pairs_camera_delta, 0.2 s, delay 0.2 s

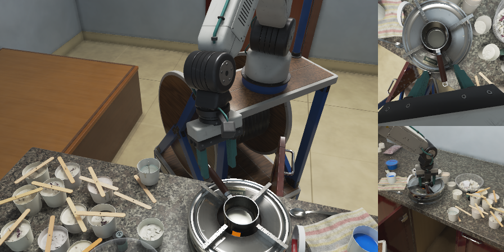R 67 92 731, 12 90 43, -88 30 -38, 61. Camera 666, 0 -78 -62

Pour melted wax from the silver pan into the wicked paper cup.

position x=-21 y=-74 z=-7 rotation rx=+0.4 ry=+0.0 rz=+0.0 grip=+29
